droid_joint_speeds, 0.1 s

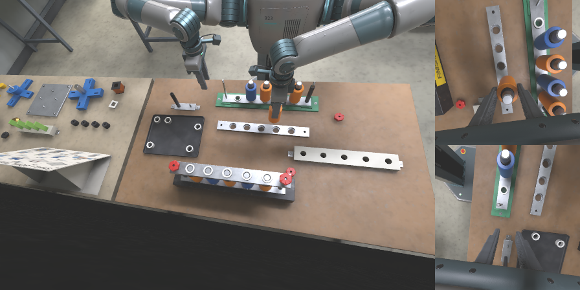R joints 137 57 -111 125 -58 92 -27, 430 -289 179, -1 1 -100, 100 1 -1, 38. L joints 128 14 -111 102 -55 75 -13, 521 3 146, 0 1 -100, -100 -2 0, 47. Torso joints 511. Base. Camera 964 -33 844, -36 -21 -91, -17 97 -16

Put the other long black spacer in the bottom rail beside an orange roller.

[-0.01, 0.46, -0.11, -0.19, -0.28, 0.29, -0.55, 0.70, 0.01, -0.48, 0.13, -0.21, 0.11, -0.06, 0.26, 0.71, -0.001, 0.000, 0.000, 0.00]
